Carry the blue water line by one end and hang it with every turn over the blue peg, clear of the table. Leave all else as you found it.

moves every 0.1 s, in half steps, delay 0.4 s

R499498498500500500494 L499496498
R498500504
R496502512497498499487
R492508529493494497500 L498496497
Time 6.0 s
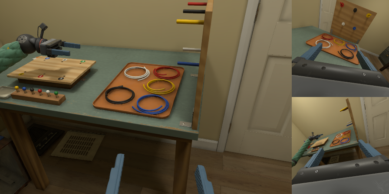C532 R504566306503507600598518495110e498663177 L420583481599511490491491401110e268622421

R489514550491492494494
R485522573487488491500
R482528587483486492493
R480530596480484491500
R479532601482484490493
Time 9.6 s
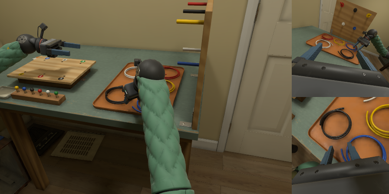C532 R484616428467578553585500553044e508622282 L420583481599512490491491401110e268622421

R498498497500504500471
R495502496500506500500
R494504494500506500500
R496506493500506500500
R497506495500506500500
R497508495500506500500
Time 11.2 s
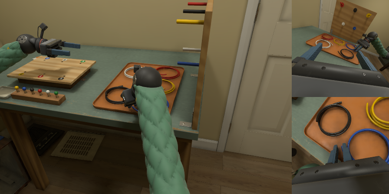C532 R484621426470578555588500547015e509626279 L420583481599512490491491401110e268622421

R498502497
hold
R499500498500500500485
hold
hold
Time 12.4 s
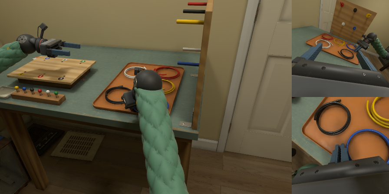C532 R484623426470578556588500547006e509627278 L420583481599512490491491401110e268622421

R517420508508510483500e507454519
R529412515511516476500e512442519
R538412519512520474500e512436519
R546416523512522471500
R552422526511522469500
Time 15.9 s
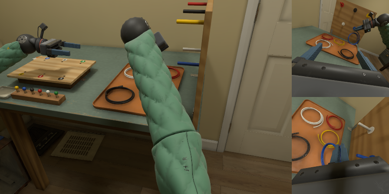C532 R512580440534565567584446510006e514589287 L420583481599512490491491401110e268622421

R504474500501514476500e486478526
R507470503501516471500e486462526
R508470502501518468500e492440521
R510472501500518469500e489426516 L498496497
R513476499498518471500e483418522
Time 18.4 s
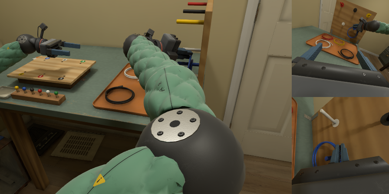C532 R539574437586529542536407491006e510546289 L420583481599512490491491401110e268622421

R498496497
hold
R497496495
R490494495
R477492493
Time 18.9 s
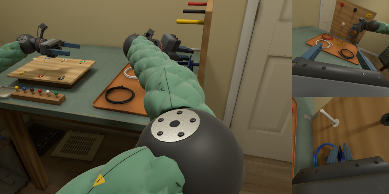C532 R539574437586529542536407491020e510547289 L420583481599512490491491401110e268622421

R458486489
R439484482500500500523
R427482475
R425484472500500500540
R425486467500500500536
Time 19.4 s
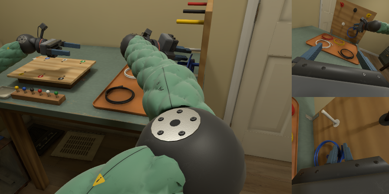C532 R535574436586529542536407491020e510545288 L420583481599512490491491401110e268622421

R438486466500500500527
R457490473
R475494483
R487496491
hold
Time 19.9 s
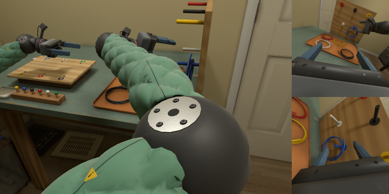C532 R518570430586529543536407491089e510541287 L420583481599511490491491401110e268622421

hold
hold
hold
hold
hold
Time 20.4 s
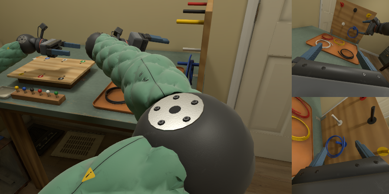C532 R513570428586529542536407491091e510540286 L420583481599512490491491401110e268622421

hold
hold
hold
hold
hold
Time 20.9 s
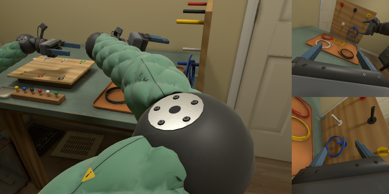C532 R513570428586529542536407491091e510540286 L420583481599512490491491401110e268622421

hold
hold
hold
hold
hold
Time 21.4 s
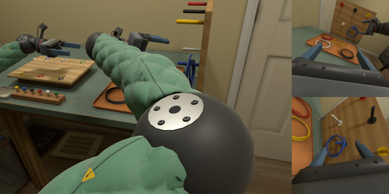C532 R513570428586529542536407491091e510540286 L420583481599512490491491401110e268622421

hold
hold
hold
hold
hold
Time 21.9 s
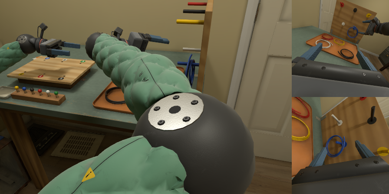C532 R513570428586529542536407491091e510540286 L420583481599512490491491401110e268622421

done
